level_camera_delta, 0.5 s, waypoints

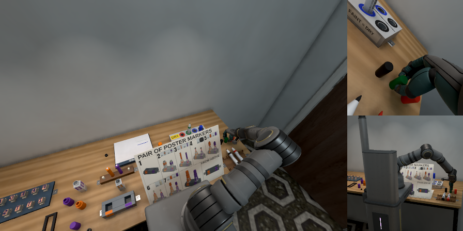R 353 729 531, -1 100 1, -34 -1 94, 15, tips 13 25 104, 20 53 105, 5 51 105. Base. Camera 762, 0 69 72, 100 0 0

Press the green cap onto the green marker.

R498488501499500500485t501512497i499493498m500494498 B500500500
